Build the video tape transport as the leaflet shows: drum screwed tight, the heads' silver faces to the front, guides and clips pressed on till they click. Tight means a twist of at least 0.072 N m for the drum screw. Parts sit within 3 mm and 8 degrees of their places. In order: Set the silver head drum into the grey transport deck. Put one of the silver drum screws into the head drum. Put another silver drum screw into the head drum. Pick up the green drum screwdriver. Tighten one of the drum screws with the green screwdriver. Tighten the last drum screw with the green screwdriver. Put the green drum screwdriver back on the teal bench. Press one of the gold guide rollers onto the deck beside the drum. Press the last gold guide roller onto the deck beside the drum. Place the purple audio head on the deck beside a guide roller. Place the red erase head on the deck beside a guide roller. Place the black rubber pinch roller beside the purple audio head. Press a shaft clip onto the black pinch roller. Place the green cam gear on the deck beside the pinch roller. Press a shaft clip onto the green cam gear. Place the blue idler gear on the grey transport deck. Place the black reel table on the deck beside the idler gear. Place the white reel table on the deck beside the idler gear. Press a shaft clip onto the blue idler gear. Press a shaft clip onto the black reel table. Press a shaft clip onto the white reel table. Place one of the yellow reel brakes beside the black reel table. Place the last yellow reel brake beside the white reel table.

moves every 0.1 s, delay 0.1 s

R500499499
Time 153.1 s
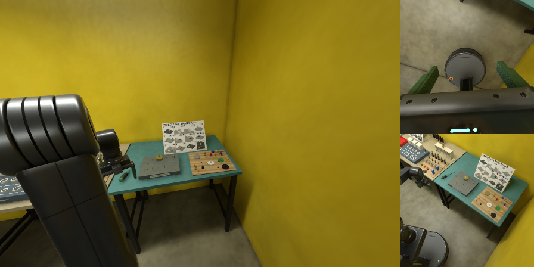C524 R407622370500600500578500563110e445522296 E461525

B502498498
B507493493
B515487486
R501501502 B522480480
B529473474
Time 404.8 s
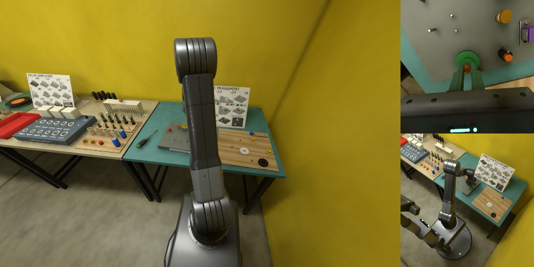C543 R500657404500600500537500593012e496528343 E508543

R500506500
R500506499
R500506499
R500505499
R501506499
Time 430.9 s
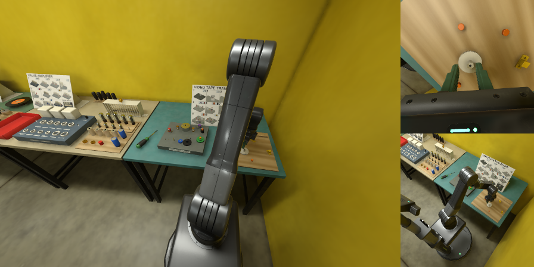C543 R568660386499600501560500580031e531529341 E508543

R501502499
hold
hold
hold
hold
hold
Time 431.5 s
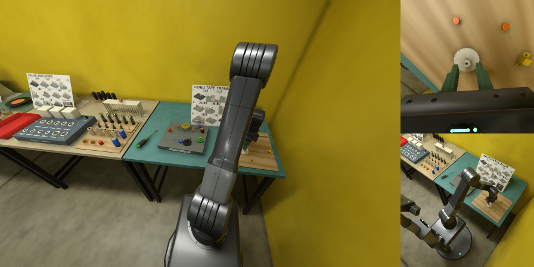C543 R571662386500600501560500580031e533531342 E508543

R498499499
hold
hold
hold
R499506499
R499512499
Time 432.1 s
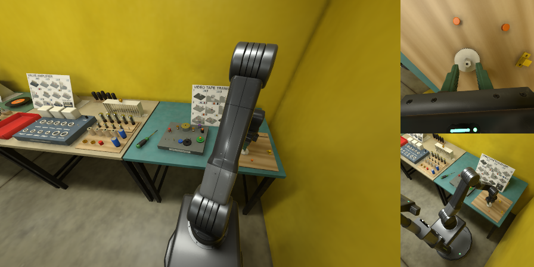C543 R570662386500600501560499580031e533531342 E508543

R499515500
R499514499
R499510499
R499506499
hold
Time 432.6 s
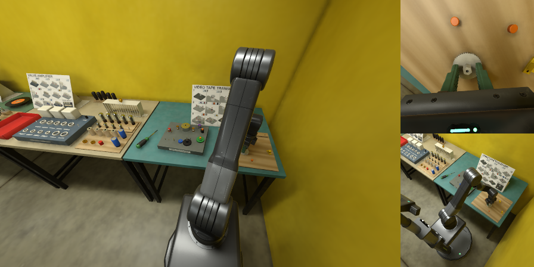C543 R570670386500600500560500580031e534534347 E508543

R500500499
R500500499500500500469
hold
hold
hold
hold
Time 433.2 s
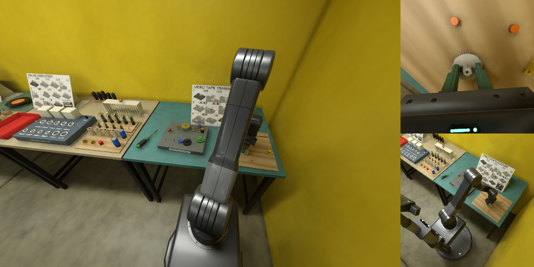C543 R570670386500600500560500580019e535535347 E508543

hold
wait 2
R499492499
R496485500
R482479502
R466478504
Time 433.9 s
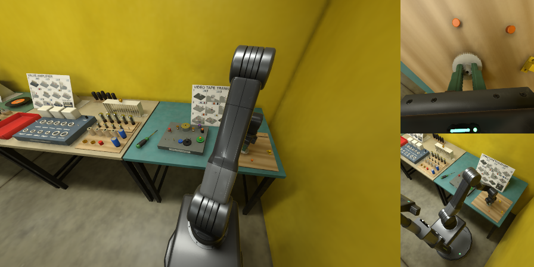C543 R568666386500600500560500580015e533533345 E508543

R454482506
R449488506
R447491507
R447492506
R447492507
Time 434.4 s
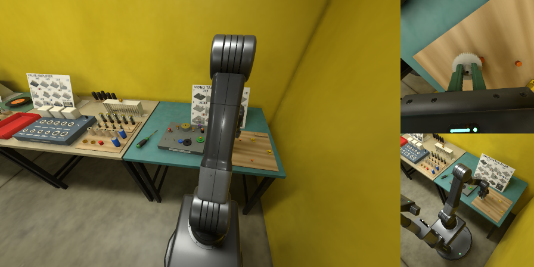C543 R543659390501600500560499580015e518527340 E508543

R447492507
R447491507
R447491507
R447492507
R447492507
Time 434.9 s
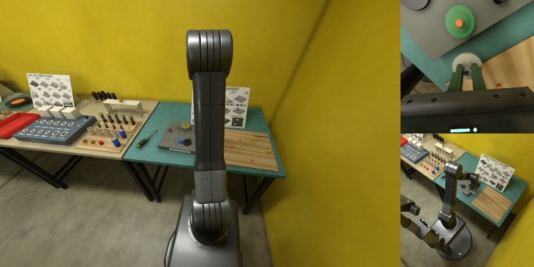C543 R514654394501600500560499580015e504524337 E508543

R447491507
R447491507
R448492507
R448492507
R448492507
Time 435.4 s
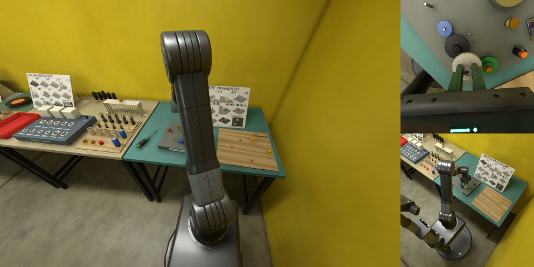C543 R485650398501600500560499580015e491524334 E508543

R448492507
R449495507
R453500506
R471511503
R490518501
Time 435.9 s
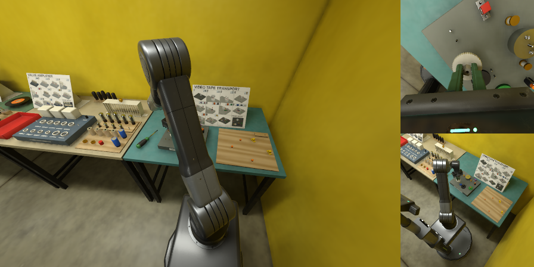C543 R458648403501600500560499580015e479528336 E508543

R499513500
hold
hold
hold
R501499499
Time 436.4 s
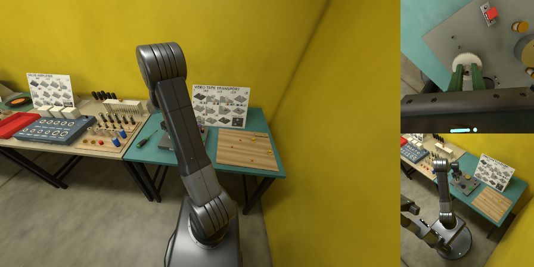C543 R456653403500600500560500580015e476530338 E508543

hold
R502499499
R503499499
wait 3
R501501499
R500504498
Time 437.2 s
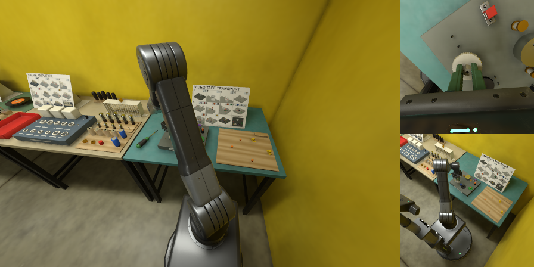C543 R457653403500600500560500580015e476530338 E508543

R500505499
R501506499
R501509499
R501512499
R501513499
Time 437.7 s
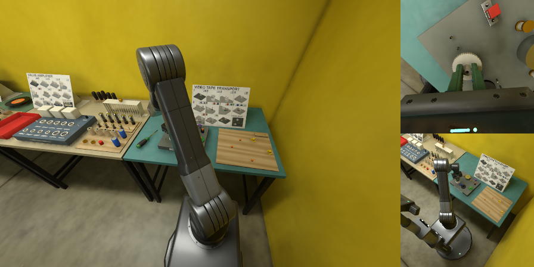C543 R457658403500600500560500580015e475532340 E508543

R501512498
R501508498
R501504499
hold
hold
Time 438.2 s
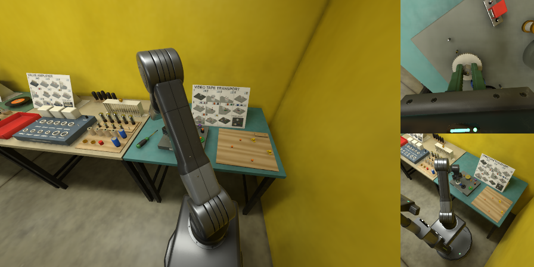C543 R457662403500600500560500580015e473534343 E508543

R501500499500499500515
R501500499500499500512
R501500499500500500500
hold
hold
hold
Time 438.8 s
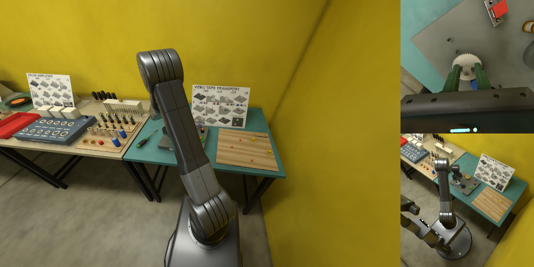C543 R457663403500600500559500580027e473534343 E508543

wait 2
R501493499
R503485499
R516477498
R531474497500500500503
R544483496
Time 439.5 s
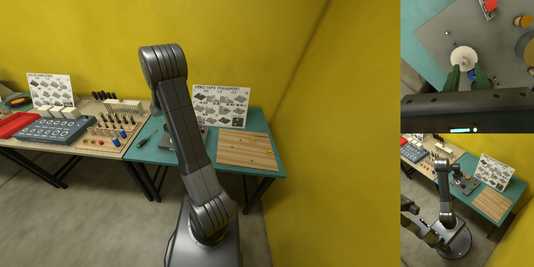C543 R462655402500600500559500580027e477531340 E508543

R552495495
R555501495
R556503495500500500495
R556504495
R556504496
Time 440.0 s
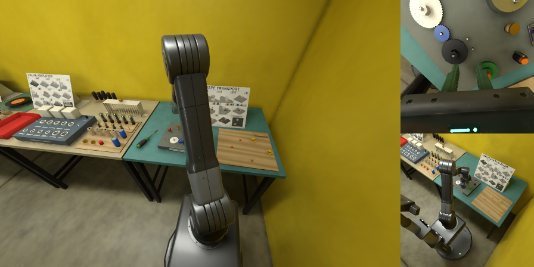C543 R490654400499600500559500580030e490526338 E508543

R555503495500500499505
R555503495
R556503495
R556504496
R555504495
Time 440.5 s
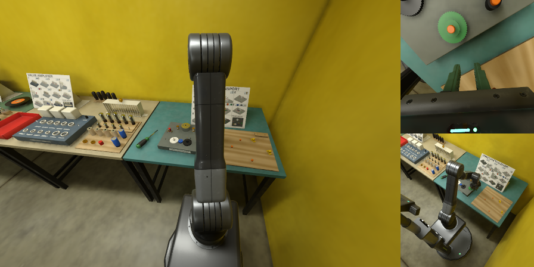C543 R520656398499600500559500580025e504526340 E508543

R555504495
R554504496
R550505496
R536509497
R521512497
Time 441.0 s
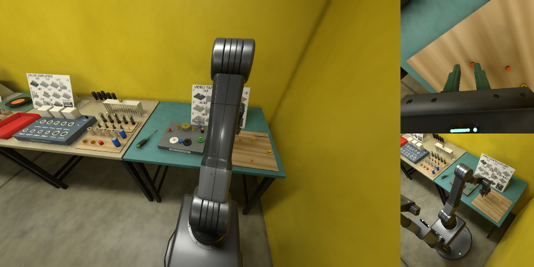C543 R549659396499600500559500580025e519529343 E508543

R509509498
hold
hold
hold
hold
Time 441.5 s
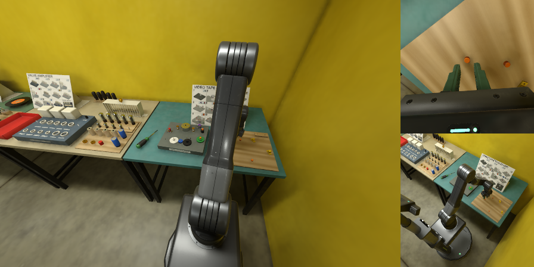C543 R553662395500600500559500580025e523531346 E508543

hold
R498499500
hold
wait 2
R500507499
R500515499
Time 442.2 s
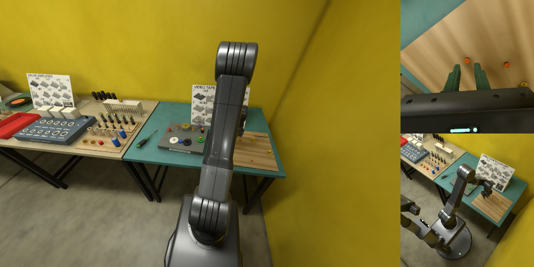C543 R552662395500600500559500580025e523531346 E508543

R500519499
R499518499
R499513499
R499507499
R500503499
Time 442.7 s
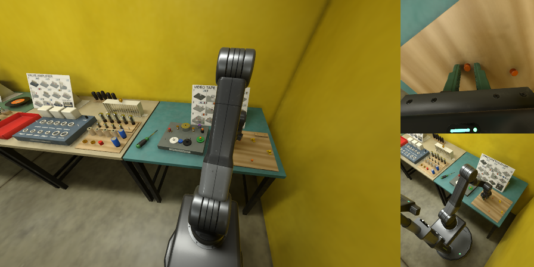C543 R552671395500600500559500580025e524535352 E508543

hold
hold
R499499499500500500475
hold
hold
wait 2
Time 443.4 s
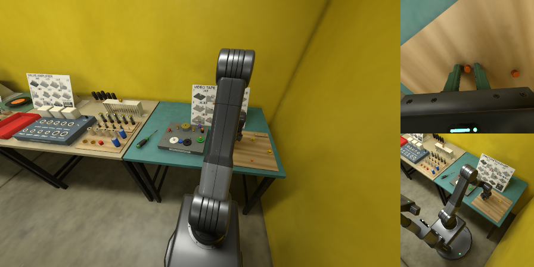C543 R552672395500600500559500580024e524536352 E508543

hold
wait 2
R500492500
R498484500
R488476499
R475471500
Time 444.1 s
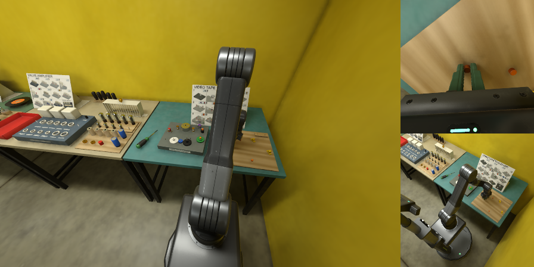C543 R552669395500600500559500580012e523534350 E508543

R462476501
R453485502
R449491502
R449492502
R449493502
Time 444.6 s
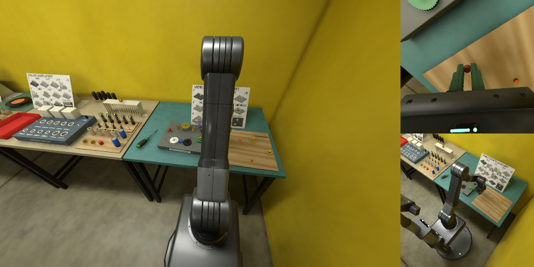C543 R531658397501600500559500580012e511527342 E508543

R449493502
R449494502
R449494502
R449493502
R449493502
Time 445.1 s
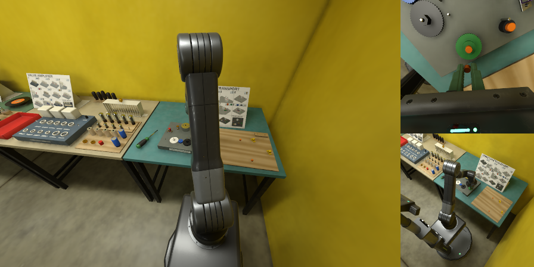C543 R503655398501600500559500580012e497526339 E508543

R449494502
R450495502
R451498502
R456502501
R473511500
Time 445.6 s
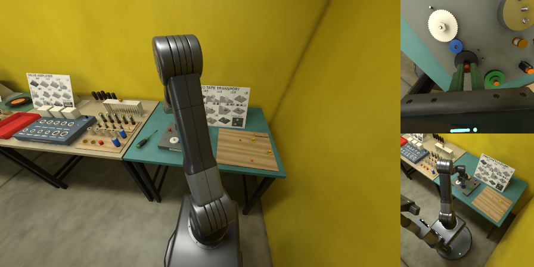C543 R475652400501600500559500580012e485527337 E508543

R490518500
R499514500
R501504499
hold
hold
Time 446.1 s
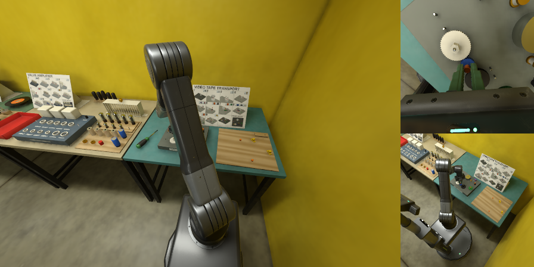C543 R467658400500600500559500580012e480530340 E508543

hold
hold
R502499499
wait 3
R501502499
R501505499
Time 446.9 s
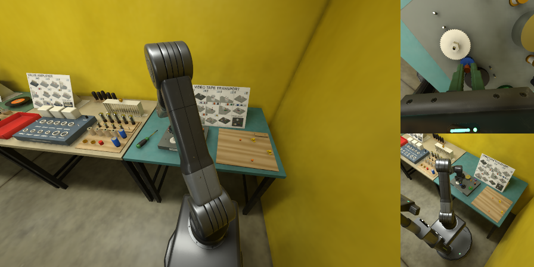C543 R468658400500600500559500580012e480530340 E508543

R501506499
R501506499
R501506499
R501505499
R501504499
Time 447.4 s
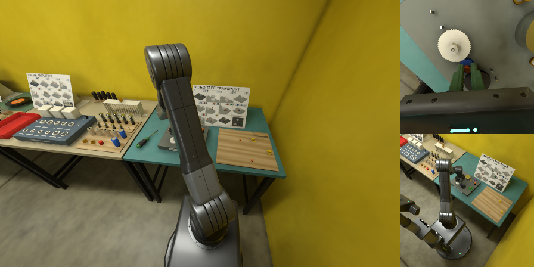C543 R468661400500600500559500580012e479532342 E508543

R501505499
hold
hold
hold
R501502499
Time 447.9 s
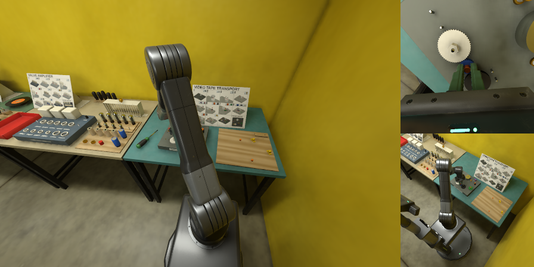C543 R468662401500600500559500581012e479532343 E508543

R501499499
R501498499
hold
hold
R501498499501501500514
R501498499501501500510
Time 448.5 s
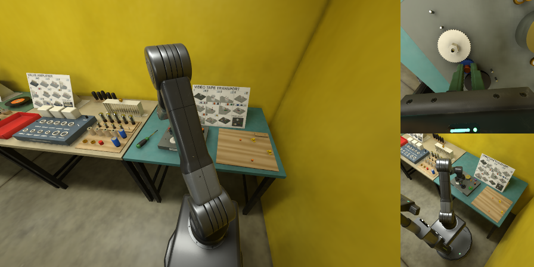C543 R468662400500600500559500580012e479532342 E508543

R501498499500500500500
hold
hold
hold
hold
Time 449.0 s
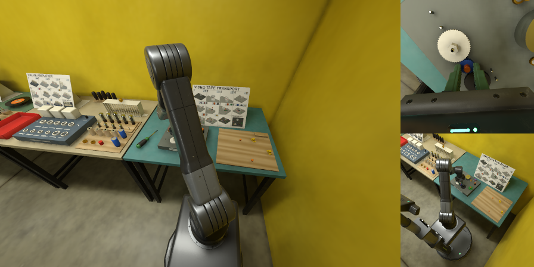C543 R468661400500600500560500580022e479531342 E508543

hold
R501493499
R504486499
R518482501
R535483503500500500503
R547490504
